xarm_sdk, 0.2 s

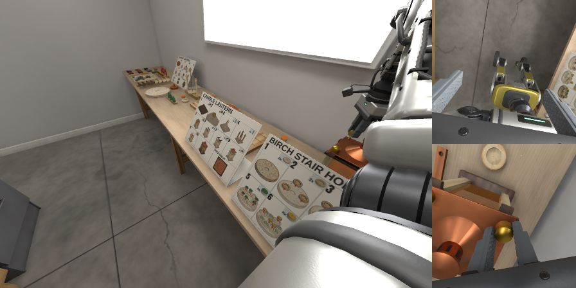R 176 -718 1063, 0 0 -100, 57 -82 0, 25. L 305 152 1414, 0 0 -100, 0 -100 0, 110. Base. Head -35 40. Camera 110 -49 1371, 63 -44 -64, -57 -82 0
right.set_servo_cartesian([175.9, -717.8, 1063.3, 179.9, -0.1, 34.9])
right.set_gripper_position(191)
left.set_servo_cartesian([305.2, 152.1, 1414.1, -180.0, 0.1, 0.0])
left.set_gripper_position(850)
base.move(0.0, 0.0, 0.0)
head.move(-34.9, 39.9)

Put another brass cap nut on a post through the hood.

right.set_servo_cartesian([175.9, -717.8, 1059.3, 179.9, -0.1, 34.9])
right.set_gripper_position(133)
left.set_servo_cartesian([305.2, 152.3, 1414.1, -180.0, 0.1, 0.0])
base.move(0.3, 0.0, 0.0)
